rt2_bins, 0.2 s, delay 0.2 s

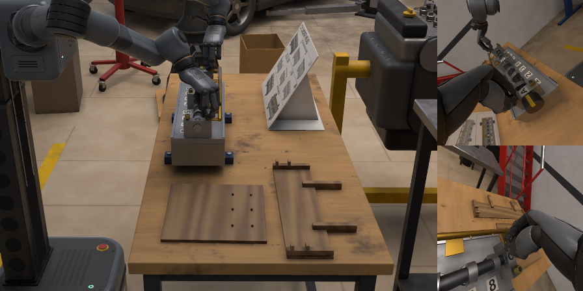R 579 -266 186, 6 -4 -100, 73 -68 7, 3, tips 16 37 122, 24 56 123, 6 58 124, -14 43 56. L 577 148 188, 0 -7 -100, 9 99 -7, 5, tips 17 -36 123, 24 -58 125, 6 -56 124, -14 -43 56. Base. Camera 618 -1826 865, 0 89 -45, 100 1 0

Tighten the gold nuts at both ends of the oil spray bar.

0 129 128 128 127 128 48 255 128 129 128 128 128 128 128 128 128 128 128 128 129 128 128 128 128 50 255 128 129 128 128 128 128 128 128 128 128 128 128 128 128 128
